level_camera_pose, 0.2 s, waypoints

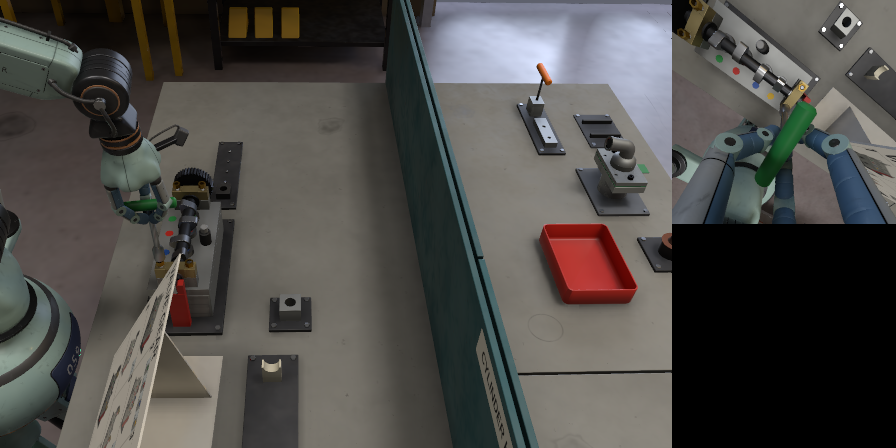R -287 717 788, 5 100 7, 16 6 -99, 4, tips 0 -12 147, 9 6 146, -6 4 146. Base. Camera 977, 2 68 73, 100 -3 0
R428679447505600507516506401004t500500500i500500500m500500500 B500500500

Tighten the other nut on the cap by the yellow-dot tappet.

R429679447501600509563506422000t501515492i491488493m505497498
